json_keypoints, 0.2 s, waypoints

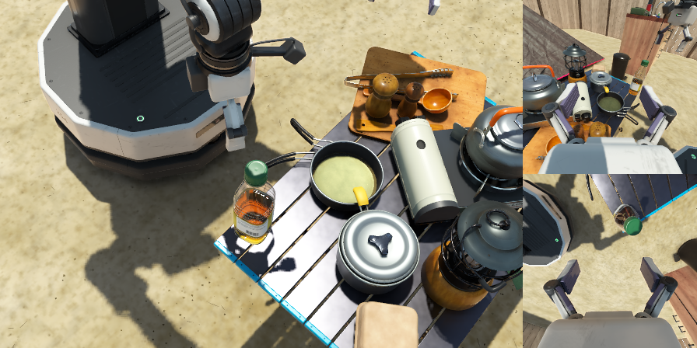R 553 -208 711, 0 0 -100, 89 -45 0, 96. L 569 186 692, 59 -80 -7, -80 -60 10, 96. Camera 923 -522 1395, -34 36 -87, 69 72 4
{"right": {"points": [553.0, -207.0, 831.1, 501.4, -181.3, 711.0, 604.5, -233.7, 711.2]}, "left": {"points": [498.1, 282.2, 700.5, 523.1, 151.3, 697.7, 615.4, 220.6, 686.5]}}

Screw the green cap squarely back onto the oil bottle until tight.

{"right": {"points": [537.9, -208.4, 837.5, 482.5, -188.6, 717.9, 591.0, -229.1, 717.1]}, "left": {"points": [498.3, 282.0, 700.1, 523.4, 151.2, 697.1, 615.7, 220.5, 686.1]}}
